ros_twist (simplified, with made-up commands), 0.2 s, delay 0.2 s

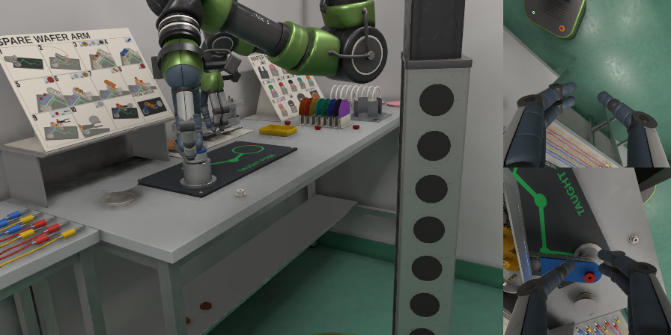R 402 -30 152, 0 -1 -100, -73 68 -1, 32, tips 0 -25 146, 12 24 147, -12 24 146. L 262 461 229, 0 -1 -100, -37 93 -1, 31, tips 0 25 145, 12 -24 146, -12 -24 146. Base. Camera -12 1098 403, 26 -92 -30, -97 -25 -6

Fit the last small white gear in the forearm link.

right_twist: {linear: {x: -0.114, y: 0.139, z: -0.118}, angular: {x: 0.00, y: -0.03, z: 0.61}}
right_gripper: {position: 0.032}
right_thumb: {thumb_x: 0.000, thumb_y: 0.000, thumb_z: 0.000}
right_index: {index_x: 0.000, index_y: 0.000, index_z: 0.000}
right_middle: {middle_x: 0.000, middle_y: 0.000, middle_z: 0.000}
left_twist: {linear: {x: 0.000, y: 0.000, z: 0.000}, angular: {x: 0.00, y: 0.00, z: 0.00}}
left_gripper: {position: 0.031}
left_thumb: {thumb_x: 0.000, thumb_y: 0.000, thumb_z: 0.000}
left_index: {index_x: 0.000, index_y: 0.000, index_z: 0.000}
left_middle: {middle_x: 0.000, middle_y: 0.000, middle_z: 0.000}
cmd_vel: {linear: {x: 0.000, y: 0.000}, angular: {z: 0.00}}
